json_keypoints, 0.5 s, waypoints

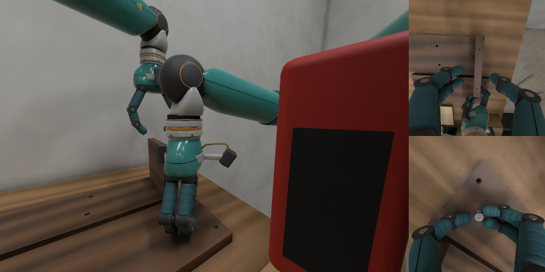R 372 -150 21, -1 0 -100, -74 67 1, 16, tips 0 -17 130, 12 16 131, -12 17 131. L 534 -146 173, 2 2 -100, 0 -100 -2, 44, tips 0 31 145, 12 -30 147, -12 -30 147. Base. Camera 173 -52 200, 82 -56 -14, -57 -83 0
{"right": {"points": [373.4, -150.2, 140.7, 385.9, -162.4, 20.6, 358.8, -138.0, 20.8], "thumb": [0.0, -17.1, 129.9], "index": [11.5, 16.0, 131.0], "middle": [-11.5, 16.9, 130.8]}, "left": {"points": [531.6, -147.8, 293.4, 534.0, -177.8, 172.9, 533.8, -113.7, 174.0], "thumb": [0.0, 31.2, 145.3], "index": [11.5, -29.8, 146.8], "middle": [-11.5, -30.2, 146.5]}, "base": [0.0, 0.0, 0.000]}

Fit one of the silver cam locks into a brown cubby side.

{"right": {"points": [372.8, -151.2, 140.7, 379.8, -157.6, 20.6, 364.3, -143.7, 20.8], "thumb": [0.0, -9.9, 130.0], "index": [11.5, 5.9, 131.0], "middle": [-11.5, 7.6, 130.9]}, "left": {"points": [532.1, -147.7, 294.0, 534.4, -177.6, 173.5, 534.2, -113.7, 174.5], "thumb": [0.0, 31.2, 145.6], "index": [11.5, -29.9, 146.8], "middle": [-11.5, -30.3, 146.9]}, "base": [0.3, 0.6, 0.000]}
